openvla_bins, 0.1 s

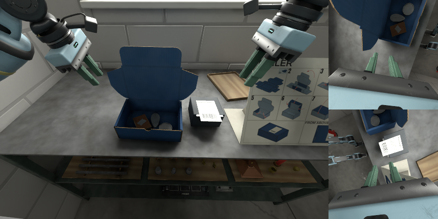R 224 -86 342, -21 69 70, 12 -69 72, 32. L -217 -103 407, 22 51 83, -4 86 -51, 31. Base. Head 6 44. Camera 428, 0 -71 -70

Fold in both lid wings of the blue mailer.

128 128 128 128 128 128 75 135 126 130 127 129 129 71 126 131 129 128 128
